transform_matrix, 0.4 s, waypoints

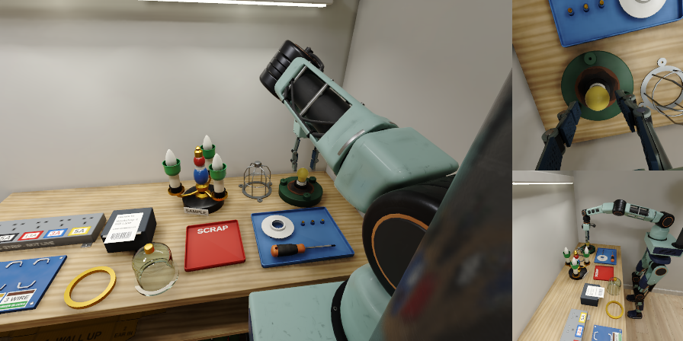R 674 -113 138, -1 0 -100, -7 100 0, 62. Base. Camera -87 187 580, 85 -13 -51, -14 -99 2
matrix: -0.998 -0.067 -0.007 0.674 -0.067 0.998 0.003 -0.113 0.007 0.003 -1.000 0.138; gripper: 0.062
base: 0.000 0.000 0.000

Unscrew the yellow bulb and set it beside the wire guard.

matrix: -0.998 -0.070 0.000 0.674 -0.070 0.998 0.000 -0.114 0.000 0.000 -1.000 0.103
